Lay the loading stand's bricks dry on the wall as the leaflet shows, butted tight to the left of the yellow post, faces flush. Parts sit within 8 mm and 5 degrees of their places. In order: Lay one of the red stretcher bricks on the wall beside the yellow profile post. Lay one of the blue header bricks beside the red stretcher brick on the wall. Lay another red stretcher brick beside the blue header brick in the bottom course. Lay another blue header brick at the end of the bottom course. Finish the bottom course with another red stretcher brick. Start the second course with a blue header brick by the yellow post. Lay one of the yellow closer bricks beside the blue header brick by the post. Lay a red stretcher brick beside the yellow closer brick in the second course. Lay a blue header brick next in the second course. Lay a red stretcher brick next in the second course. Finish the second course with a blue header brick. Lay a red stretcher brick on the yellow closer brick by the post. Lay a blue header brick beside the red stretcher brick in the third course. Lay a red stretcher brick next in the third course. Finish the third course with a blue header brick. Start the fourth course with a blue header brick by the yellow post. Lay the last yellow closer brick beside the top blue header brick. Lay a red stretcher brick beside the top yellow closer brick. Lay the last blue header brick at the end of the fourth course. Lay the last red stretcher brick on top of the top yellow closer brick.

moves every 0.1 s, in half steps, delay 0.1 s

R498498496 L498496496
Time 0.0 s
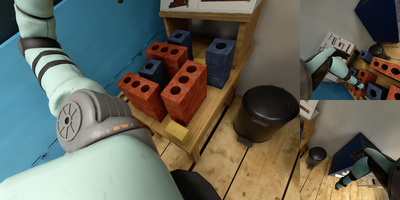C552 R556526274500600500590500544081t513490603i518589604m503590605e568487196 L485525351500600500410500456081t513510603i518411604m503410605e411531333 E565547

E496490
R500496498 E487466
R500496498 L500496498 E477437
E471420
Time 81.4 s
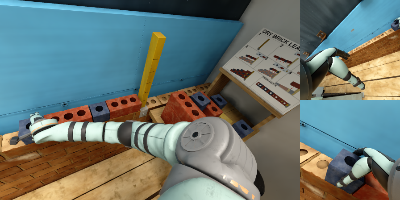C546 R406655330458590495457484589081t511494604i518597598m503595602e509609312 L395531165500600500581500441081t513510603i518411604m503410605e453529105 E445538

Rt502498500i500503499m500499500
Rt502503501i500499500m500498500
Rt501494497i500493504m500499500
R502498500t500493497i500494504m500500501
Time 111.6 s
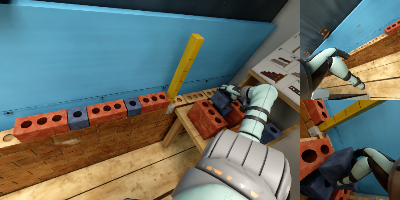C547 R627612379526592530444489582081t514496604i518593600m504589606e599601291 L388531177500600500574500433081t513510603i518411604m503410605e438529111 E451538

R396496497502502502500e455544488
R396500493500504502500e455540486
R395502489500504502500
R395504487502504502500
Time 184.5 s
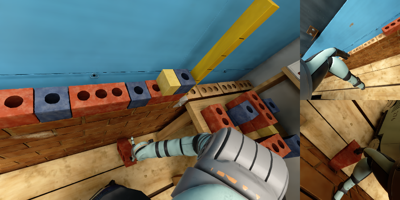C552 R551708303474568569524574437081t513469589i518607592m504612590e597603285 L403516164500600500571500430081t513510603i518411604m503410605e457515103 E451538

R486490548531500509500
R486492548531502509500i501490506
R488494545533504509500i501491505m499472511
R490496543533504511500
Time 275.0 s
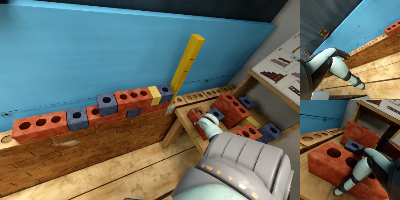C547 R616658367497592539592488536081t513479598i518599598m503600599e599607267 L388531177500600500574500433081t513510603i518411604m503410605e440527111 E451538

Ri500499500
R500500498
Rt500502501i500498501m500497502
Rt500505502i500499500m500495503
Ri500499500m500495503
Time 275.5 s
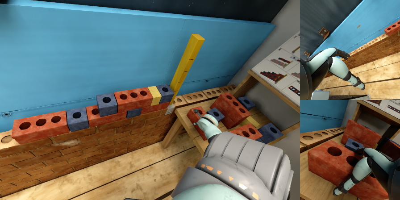C547 R616659367497592539592487536081t513480598i518600598m503600600e599607268 L388531177500600500574500433081t513510603i518411604m503410605e440527111 E451538

Rm500495503
Ri500501500m500495503
Rm500497502
Rt500501501i499501500m500501500
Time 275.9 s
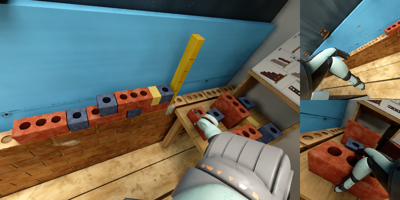C547 R616659367497592539592487536081t513485600i518601597m503594604e599607268 L388531177500600500574500433081t513510603i518411604m503410605e440527111 E451538

Rt500501501m500501499
Rt500502501
Rt500502502
hold
Rt500504502
Rt500509503i500493504m500497501
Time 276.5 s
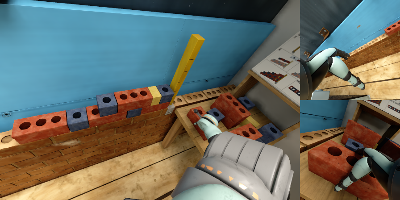C547 R616659367497592539592487536081t513486602i518602597m503595603e599607268 L388531177500600500574500433081t513510603i518411604m503410605e440527111 E451538

Rt501524504i500484506m500491502
Rt501537502i499475507m500485502
Rt501539500i499474506m500484501
Rt500533500i499476506m500484502
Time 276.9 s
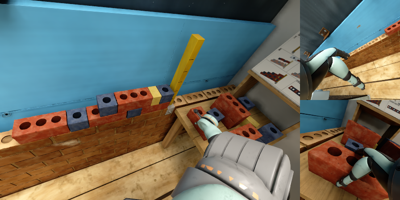C547 R616658367498592540592487536081t514497604i518596599m503592603e599607268 L388531177500600500574500433081t513510603i518411604m503410605e440527111 E451538

hold
R502502500
hold
R502504500
hold
hold
R502506500
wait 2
R502508500
Rt499532499
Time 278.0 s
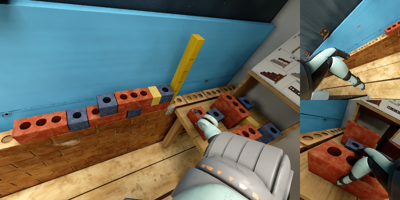C547 R616659367498592540592486536081t514497605i518595599m504591603e599607268 L388531177500600500574500433081t513510603i518411604m503410605e440527111 E451538

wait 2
R500502500
R500496500
R502490500e508492500
R502484500t499532499i499479505m501484501e510490499
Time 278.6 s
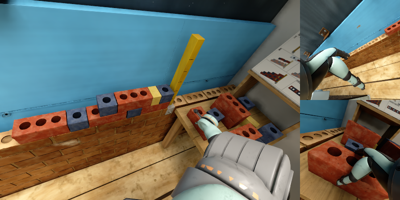C547 R616658367498592540592487536081t513497605i518595599m503591604e599607267 L388531177500600500574500433081t513510603i518411604m503410605e440527111 E451538

R500476500
R500468498
R500466498
R500470496t504536499i500482504m500489501
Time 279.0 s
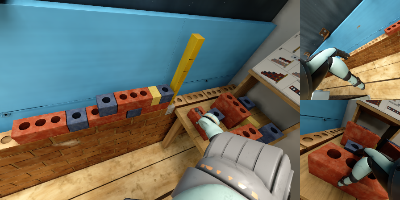C547 R616656366497592539593488536081t510497604i517591601m503590604e600606266 L388530177500600500574500433081t513510603i518411604m503410605e439527110 E451538

R500472496
hold
R500472494
hold
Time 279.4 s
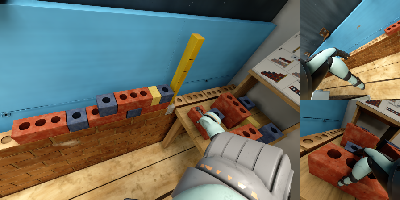C547 R616654366497592539593488536081t510497604i517592601m503591604e600606266 L388531177500600500574500433081t513510603i518411604m503410605e439527110 E451538

hold
R500480494
R498472494
R496462492
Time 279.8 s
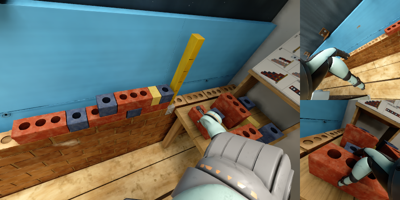C547 R615652366497592539593488536081t510497604i517592601m503591604e601605266 L388531177500600500574500433081t513510603i518411604m503410605e439527110 E451538

R489452491
R481440487
R471432485e506496492
R457424482500494498500e505494490
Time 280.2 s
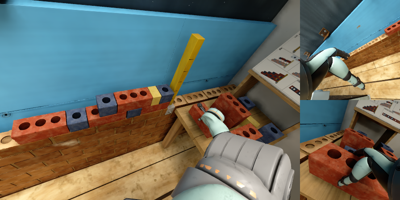C547 R612644364497592539593488536081t510497604i517592601m502591604e601605264 L388530177500600500574500433081t513510603i518411604m503410605e439527110 E451538

R447414479500490498500e505494488
R435410477500486500500e504494492
R425412482500484500500e500500502
R417416490500482500500e497504518
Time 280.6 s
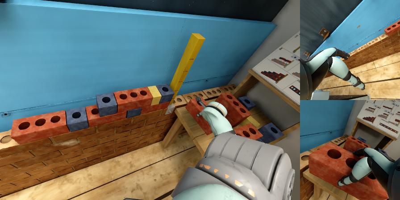C547 R600628360494592539589488543081t510497604i517592601m502591604e602604261 L388530177500600500574500433081t513510603i518411604m503410605e439527110 E451538

R412424501500480500500e494510534
R409434513500478498500e491512553
R405442523500476498500e485514567
R403452529500476500500e480516575
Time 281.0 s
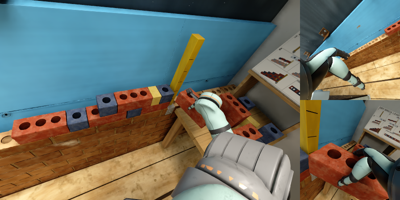C547 R580616361488592538582487556081t510497604i517592601m502591604e600606268 L388531177500600500574500433081t513510603i518411604m503410605e439527110 E451538

R401458531500474500500e474516577
R399466529500472500500e468512574
R399470525500472500500e466508570
R397474519500472500500e467508566
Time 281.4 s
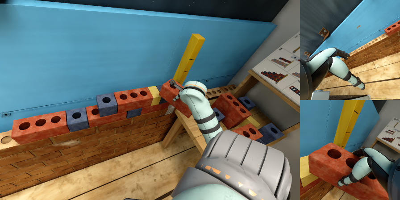C547 R558610367481592535569487571081t510497604i517592601m502591604e594609283 L388531177500600500574500433081t513510603i518411604m503410605e440527110 E451538

R394478511500472500500e463508560
R394480503500472502500e459508552
R394480495500470502500e458508548
R395478489500470500500e456508546
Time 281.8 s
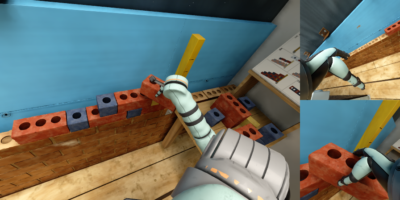C547 R534609369474592529552488584081t510497604i517592601m502591604e585611295 L388531177500600500574500433081t513510603i518411604m503410605e440527110 E451538

R395478483500470500500e452506543
R395476477502470502500e450504539
R397474475502470502500e446504539
R396472471500470500500e440504539
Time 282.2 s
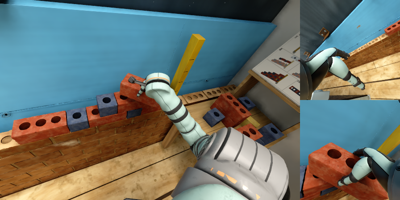C547 R511607365468592523532487594081t510497604i517592601m502591604e575612304 L388531177500600500574500433081t513510603i518411604m503410605e440527110 E451538

R398470469500470500500e436502537
R398470467500472502500e434500533
R400468467500472502500e430498532
R400466465500472502500e427496530
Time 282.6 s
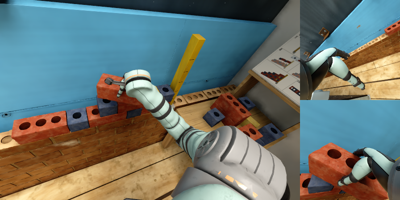C547 R488604358464592516511488599081t510497604i517592601m502591604e561612311 L388531177500600500574500433081t513510603i518411604m503410605e440527110 E451538

R400468465500474502500e425492528
R400468467500474500500e425488526
R400466467500474500500e425484524
R402470469500476502500e427482522
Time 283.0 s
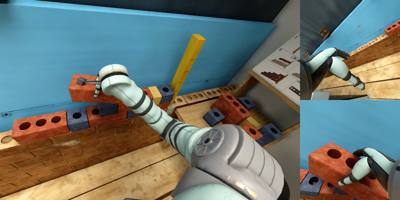C547 R466600350462592508491488599081t510497604i517592601m502591604e545610316 L389531177500600500574500433081t513510603i518411604m503410605e441527110 E451538

R406476473500480502500e433480517
R419490480500484502500
R435506487502486502500
R456534492502486502500
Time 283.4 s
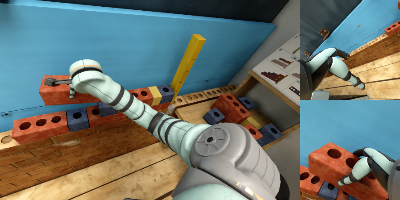C547 R446600344461592502477488597081t511497604i517592601m503591604e531606319 L389531177500600500574500433081t513510603i518411604m503410605e441527110 E451538

R472558495500486502500
R484568499500486502500
R494568500500488502500e532506500
R502560500e526506499
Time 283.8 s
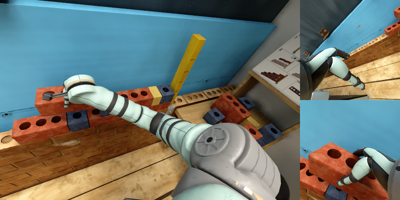C547 R439616344461592498467488594081t510497604i517592601m503591604e533606319 L389531177500600500574500433081t513510603i518411604m503410605e441527110 E451538

R506548498500496502500e520508495
R506532498502498502500e512506495
R504518498e506504496
R504508500e502502498
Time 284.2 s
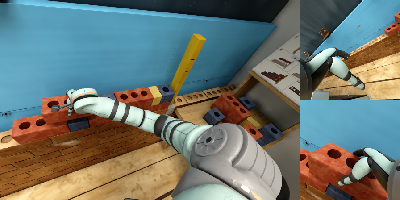C547 R439629344461592497465488593081t510497604i517592601m502591604e538608318 L389531177500600500574500433081t513510603i518411604m503410605e441527109 E451538

R506504498e502500498
R506496498
hold
hold
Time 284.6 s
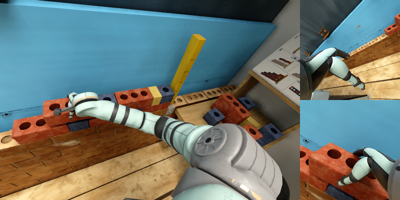C547 R439632344460592497465488593081t510497604i517592601m502591604e539609317 L389531177500600500574500433081t513510603i518411604m503410605e441527110 E451538

R514492503
R522502507502498500500
R520502505
R514496501
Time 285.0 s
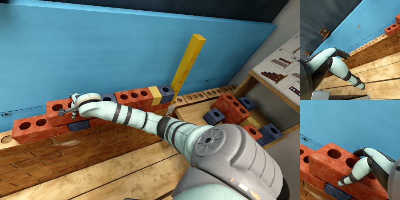C547 R442635345460592497464488593081t510497604i517592601m502591604e541609317 L389531177500600500574500433081t513510603i518411604m503410605e441527110 E451538

R508492500
R502500498t503526501i500486504m501491501
Rt501509501i500495501m500497500
Rt500499500i500501500m500501500
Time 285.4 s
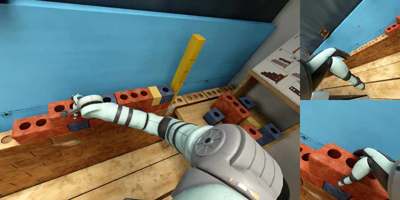C547 R442636346460592497464487593081t510497604i517593600m502591604e542609317 L389531177500600500574500433081t513510603i518411604m503410605e441528110 E451538

Ri500500499m500501499
Rt500498500i500501499m500501499
Ri500501499m500502498
R504498500t500498500i500502499
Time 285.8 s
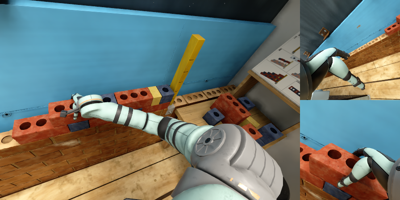C547 R442636346460592497464487592081t510494604i517595599m502594603e542609317 L388531177500600500574500433081t513510603i518411604m503410605e441528110 E451538

Rm500502499
Ri500501499
Rm500500501
Rt500501500m500498501
Rt503497499i501502501m501498501
Ri501497504
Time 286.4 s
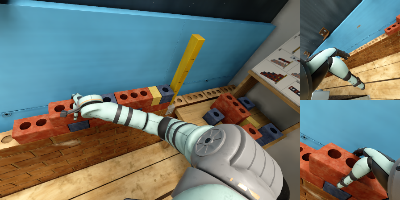C547 R442636346461592497464487593081t510492604i517597598m502595602e542609318 L388531177500600500574500433081t513510603i518411604m503410605e440527111 E451538

Rt502497499i501504498
Rt501495497i500499501
Rt500495498i500496503
hold
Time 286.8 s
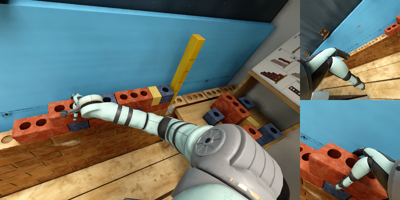C547 R442636346461592497464487593081t513488602i518599599m503594602e542609318 L388531177500600500574500433081t513510603i518411604m503410605e440527110 E451538

Ri500496502
R502496500i500495502
hold
Ri500495502
R502496498
Ri500495502
R502490498t500495497i500500498m500506497
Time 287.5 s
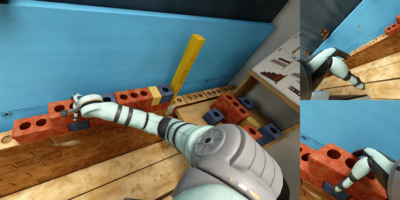C547 R442636346460592497464487593081t512485601i518595601m503594603e542609318 L388531177500600500574500433081t513510603i518411604m503410605e440527110 E451538

R504482498t499495497i500501497
R510466499i500503496
R520448501t500498499i500504498e511488515
R540436504500502500500e525486519
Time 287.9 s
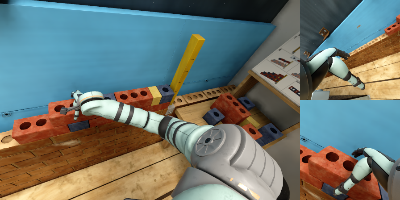C547 R444631346460592497464487592081t512480598i518597598m503600600e542609318 L388531177500600500574500433081t513510603i518411604m503410605e441527110 E451538

R565432509500506498500e541486514
R583438510498510498500e552488507
R593448511498514498500e560488501
R599458515500518498500e564488497
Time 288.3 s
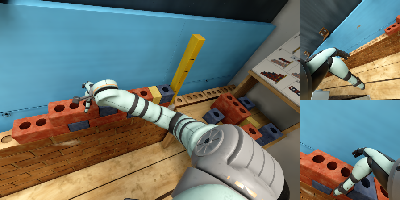C547 R458617348461592499470488594081t512479598i518599598m503600600e551606321 L388531177500600500574500433081t513510603i518411604m503410605e440527110 E451538

R601464517500518496500
R603470517498520496500
R605472519498522496500
R605476521498522496500
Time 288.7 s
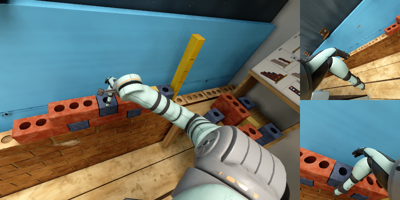C547 R480610353463593504483489598081t512479598i518599598m503600600e567603320 L388531177500600500574500433081t513510603i518411604m503410605e440527110 E451538

R605482521498524496500
R607486519500526494500
R607488519500526494500
R607490519498526494500
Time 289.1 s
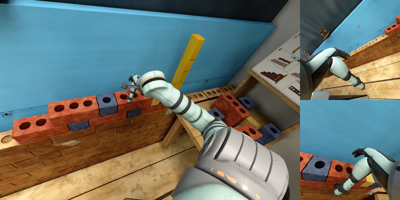C547 R506606360467594510503490599081t512479598i518599598m503600600e586598314 L388531177500600500574500433081t513510603i518411604m503410605e440527110 E451538

R607494519498528494500
R609500516500528496500
R609504514500528494500
R607508515500530494500
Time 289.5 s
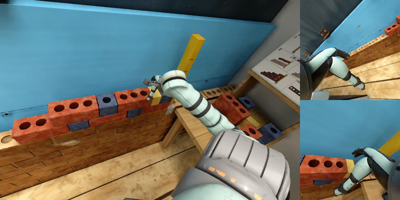C547 R529606365473595515522491597081t512479598i518599598m503600600e597596304 L388531177500600500574500433081t513510603i518411604m503410605e440527111 E451538

R607512513498530494500
R609516510498530494500
R609520508500530496500
R606524507500528496500e523494449
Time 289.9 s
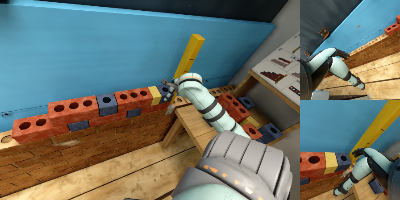C547 R549609368478596519540491591081t512479598i518599598m503600600e603595295 L388531177500600500574500433081t513510603i518411604m503410605e440527111 E451538

R606528507498528494500
R606530507500528494500
R604530505500528494500
R602532503500526494500
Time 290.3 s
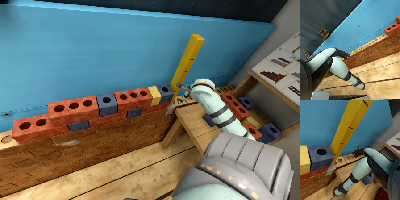C547 R572615371486596522558490581081t512479598i518599598m503600600e608594285 L388531177500600500574500433081t513510603i518411604m503410605e440527111 E451538

R602536501500526496500
R602538501500526496500
R602540501498524496500e507494482
R602540503500522496500
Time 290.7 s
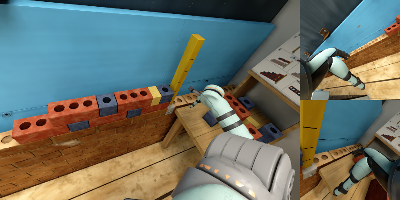C547 R594624373492597523572489569081t512479598i518599598m503600600e609595278 L388531177500600500574500433081t513510603i518411604m503410605e440527111 E451538

R600542501500520496500
R600544501500518496500
R600544501500518496500
R596542501500516496500
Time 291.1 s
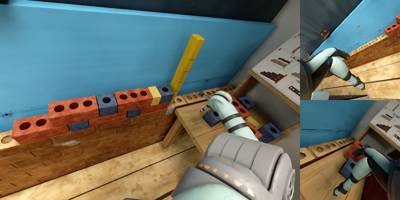C547 R616633375498597523581488558081t512479598i518599598m503600600e610594277 L388531177500600500574500433081t513510603i518411604m503410605e440527111 E451538

R592540503500512496500
R582534504500508498500
R566522505
R544514506
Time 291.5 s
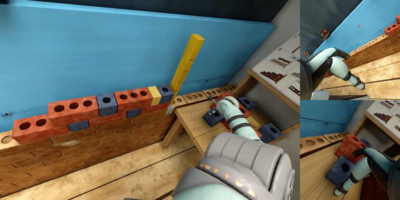C547 R634642377500597523585488552081t512479598i518599598m503600600e610593280 L388531177500600500574500433081t513510603i518411604m503410605e439527111 E451538

R522512503e503494510
R510510499
hold
hold
